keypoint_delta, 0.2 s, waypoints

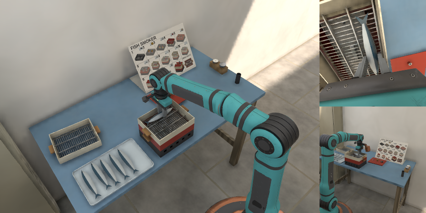R -23 1010 942, 0 100 0, -62 0 79, 30. Base. Camera 1933, -2 72 70, 100 3 0

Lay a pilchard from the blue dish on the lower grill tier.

R500500500504500497497501503 B500500500
